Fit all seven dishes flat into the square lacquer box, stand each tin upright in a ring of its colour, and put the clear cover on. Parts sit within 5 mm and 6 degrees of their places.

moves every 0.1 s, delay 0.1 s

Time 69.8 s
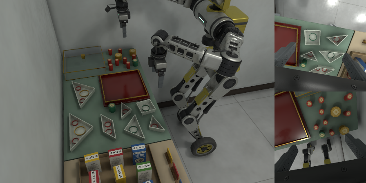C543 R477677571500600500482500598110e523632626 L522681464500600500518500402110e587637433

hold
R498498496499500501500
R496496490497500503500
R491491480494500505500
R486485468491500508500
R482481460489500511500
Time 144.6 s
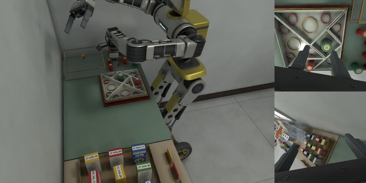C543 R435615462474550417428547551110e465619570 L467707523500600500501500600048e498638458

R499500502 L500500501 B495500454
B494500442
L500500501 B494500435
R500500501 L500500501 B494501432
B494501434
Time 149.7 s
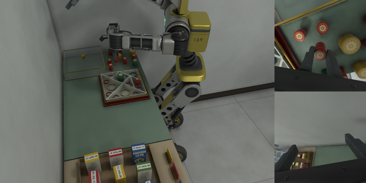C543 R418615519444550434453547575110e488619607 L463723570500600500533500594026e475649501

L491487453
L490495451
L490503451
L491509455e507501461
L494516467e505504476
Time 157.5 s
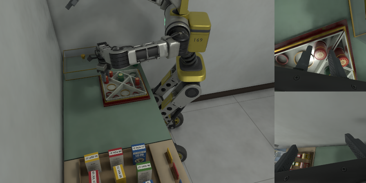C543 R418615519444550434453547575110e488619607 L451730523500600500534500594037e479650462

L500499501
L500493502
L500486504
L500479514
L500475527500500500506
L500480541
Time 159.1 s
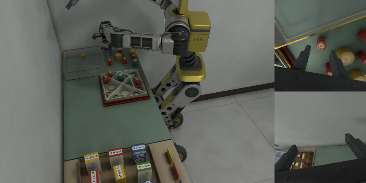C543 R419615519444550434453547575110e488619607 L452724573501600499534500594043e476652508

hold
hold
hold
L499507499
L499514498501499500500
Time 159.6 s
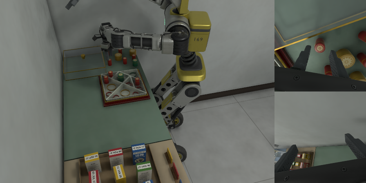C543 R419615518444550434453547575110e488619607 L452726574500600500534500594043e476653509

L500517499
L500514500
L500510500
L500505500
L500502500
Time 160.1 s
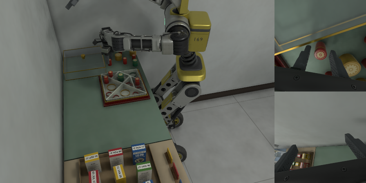C543 R418615519444550434453547575110e488619607 L451734573500600501533500594043e477658509

hold
L500500500500500500460
L500500500500500500460
L500500500500500500474
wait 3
L500492500
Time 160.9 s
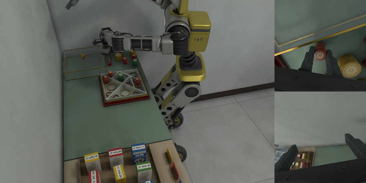C543 R418615518444550434453547575110e488619607 L451734574500600501533499594025e477658509

L501483498
L504471492
L509463485e493473478
L516466473
L522475463
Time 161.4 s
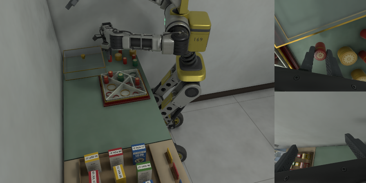C543 R418615519444550434453547575110e488619607 L453722570499600501533499594025e475650503

L526485457
L528494454
L528499453e506492455
L528501453e509492457
L528502453e513494455
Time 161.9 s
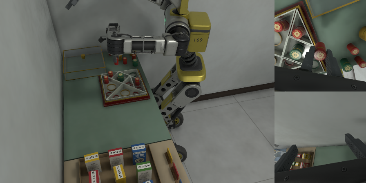C543 R419615518444550434453547575110e488619607 L468715544499600501533499594025e476641472

L528503453
L528506455
L526511458
L520519468
L512524480
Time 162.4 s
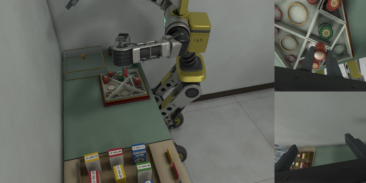C543 R419615518444550434453547575110e489619606 L482717522499600501533499594025e484642453

L506521490
L502515497
L500508500
hold
hold
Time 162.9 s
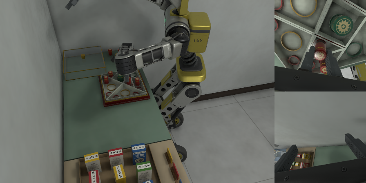C543 R418615519444550434453547575110e489619606 L485727517500600501533500594025e486647449

hold
L500503500
L500505500499500500500
L500507500
L500507500
L500504500
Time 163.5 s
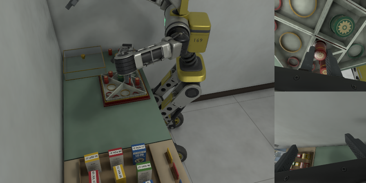C543 R418615519444550434453547575110e489619606 L485729517500600500533500594025e486648449

L499502500500500500512
hold
hold
hold
L500499501
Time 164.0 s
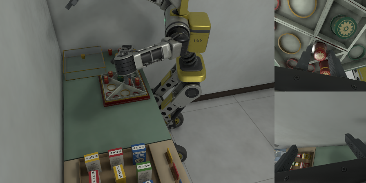C543 R418615518444550434453547575110e489619606 L485730517500600500533500594037e486649450

L501493501e499492502
L501486503e499488502
L502478512
L504473523500500500517
L506477535
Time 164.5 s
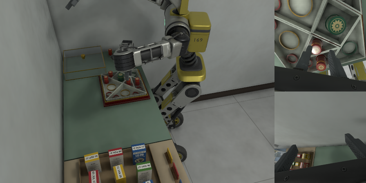C543 R418615518444550434453547575110e488619607 L486723521500600500533500594038e485645451

L508485544
L508492549
L509497550
L509500550e489502552
L509502550e493502551
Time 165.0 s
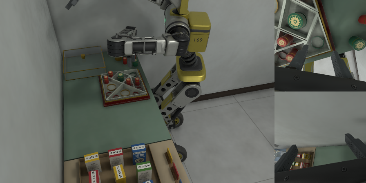C543 R418615518444550434453547575110e488619607 L491717548500600499533501594054e474643481

L509505550e498505552
L508508548501501500500
L506514538
L505518527
L503518515
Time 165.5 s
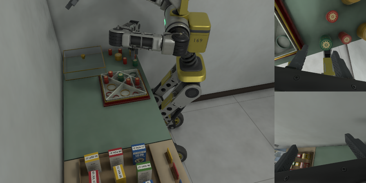C543 R419615519444550434453547575110e489620606 L495722570500600499534500594054e475647502

L501513506
L499506501
hold
hold
hold
L500508500
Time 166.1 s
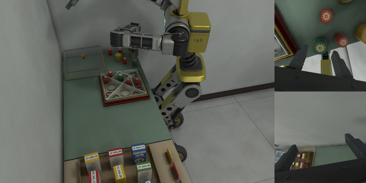C543 R419615518444550434453547575110e489620606 L495726573500600500534500594054e476651506

L500515500
L500516500
L500514500
L500509500
L500504500
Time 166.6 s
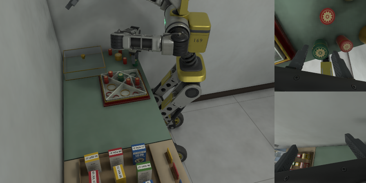C543 R418615519444550434453547575110e489620606 L495733573500600500534500594054e476655507

L500502499
hold
hold
L500500500500500500460
L500500500500500500460
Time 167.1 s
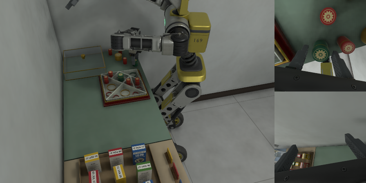C543 R418615518444550434453547575110e489620606 L495734573500600500534500594054e476655507

L500500500500500500463
hold
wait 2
L500493499
L500485497
L498477487
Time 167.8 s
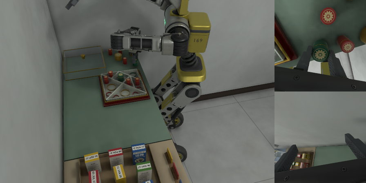C543 R418615519444550434453547575110e489620606 L495732572500600500534500594036e476655507

L497473475
L496477462e496478464
L495484454e498482455
L495491452e501489451
L495498454
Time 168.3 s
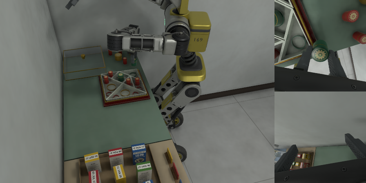C543 R419615518444550434453547575110e488619607 L493721554500600501534499594036e474645490

L496507465
L498513477
L499515489
L500513497
L500507500
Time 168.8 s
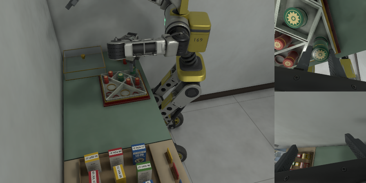C543 R418615518444550434453547575110e488619607 L492726540500600500534500594036e476646474

L500502500
hold
hold
L500503500
L500506500
L500507501
